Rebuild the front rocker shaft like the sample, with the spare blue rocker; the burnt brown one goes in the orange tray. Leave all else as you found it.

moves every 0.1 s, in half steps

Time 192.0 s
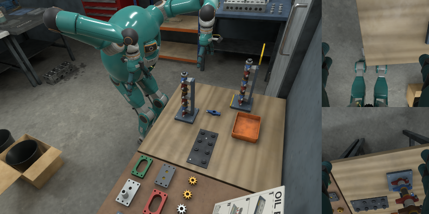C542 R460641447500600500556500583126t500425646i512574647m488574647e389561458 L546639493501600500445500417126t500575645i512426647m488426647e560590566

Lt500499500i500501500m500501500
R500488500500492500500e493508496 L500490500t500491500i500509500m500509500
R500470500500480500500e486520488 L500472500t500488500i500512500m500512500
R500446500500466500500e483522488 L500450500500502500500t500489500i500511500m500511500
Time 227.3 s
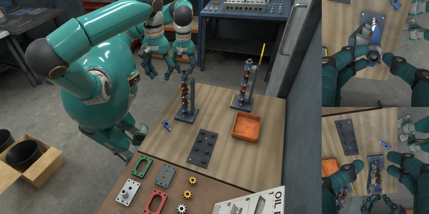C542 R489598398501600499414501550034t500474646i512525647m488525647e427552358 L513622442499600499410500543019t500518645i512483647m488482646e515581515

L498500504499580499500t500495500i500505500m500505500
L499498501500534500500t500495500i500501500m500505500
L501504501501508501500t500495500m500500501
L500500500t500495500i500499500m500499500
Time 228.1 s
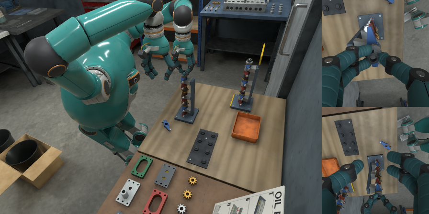C542 R489598398501600499414501550034t500474646i512525647m488525647e427551358 L513622442500600499413500549007t500512645i512488646m488487646e514580515

L500500497501386499500t500489495i500508497m500509497
L500500497500384500500
L500498497500384500500
L501500499501384501500e487472498
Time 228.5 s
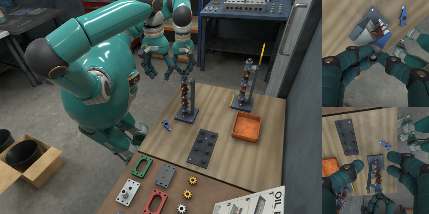C542 R489598398501600499414501550034t500474646i512525647m488525647e427552358 L513622441500600499406500465007t500512645i512488646m488488646e512575515

L503500497501386501500
L503500500501386499500
L503500500501384499500e484472501
L503500500500384500500
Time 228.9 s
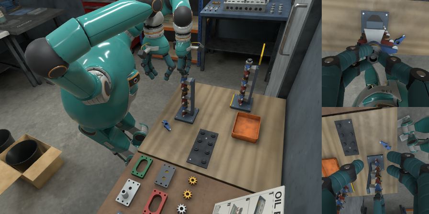C542 R489598398501600499414501550034t500474646i512525647m488525647e427552358 L513622441501600500467500406006t500512645i512488646m488488646e509569515

L504498502500386500500
L504500502503386500500e482472498
L503500503503384500500
L503500503501384499500
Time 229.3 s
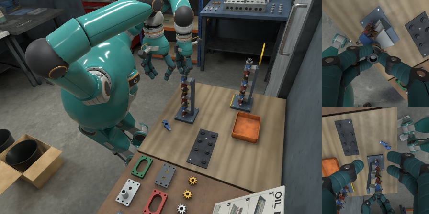C542 R489598398501600499414501550034t500474646i512525647m488525647e427552358 L514622441500600501551500414006t500512645i512488646m488488646e505563515

L503500503500386500500e477468499
L501498504500386500500
L501498504501384499500
L501500504503386500500
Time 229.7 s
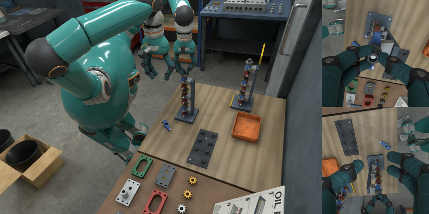C542 R489598398501600499414501550034t500474646i512525647m488525647e427552358 L514622442500600501599500484006t500512645i512488646m488488647e500556514

L500500503500386500500
L498498504500384500500e469468493
L498498504500386500500
L499500501501386501500
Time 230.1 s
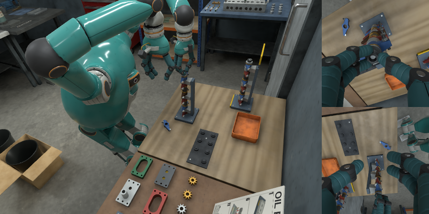C542 R489598398501600499414501550034t500474646i512525647m488525647e427552358 L514622442500600500576500565006t500511645i512488646m488488647e494550512

L499498501501386501500t500491496i500506498m500508497
L499498501501420499500t500496498i500503499m500503499
L499498499501466499500t500501500i500500499m500499500
Lt500502500i500498500m500498500e506504503
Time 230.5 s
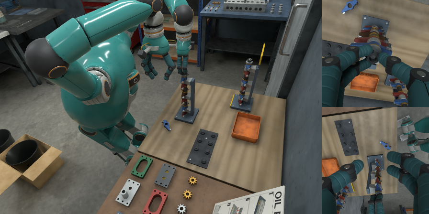C542 R489598398501600499414501550034t500474646i512525647m488525647e427552358 L513622442499600500528500596008t500513645i512488646m488487647e489546510

L501498499500502500500t500502500i500497500m500497500
L501500499499536501500t500503500i500496500m500496500e536530518
L500500497499582501500t500505500i500494500m500495500e560554526
L503500500500608500500t500505500i500496500
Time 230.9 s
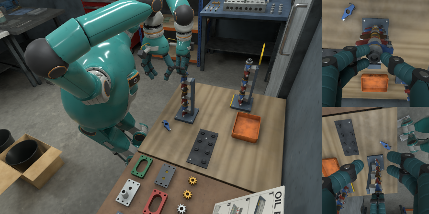C542 R489598398501600499414501550034t500474646i512525647m488525647e427552358 L514622442499600500555500584016t500517645i512483646m488483647e497553513

L503500500499614499500m500498500
L499500499500614500500
L499500499500614500500
L500502497499614501500
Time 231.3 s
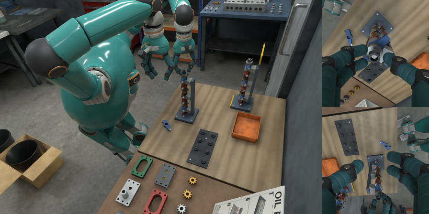C542 R489598398501600499414501550034t500474646i512525647m488525647e427552358 L514621442500600501599500512022t500520646i512481646m488481647e503560515

L499502499499614501500
L499500499499616499500
L499500499499616499500
L499502499500614500500e510516499
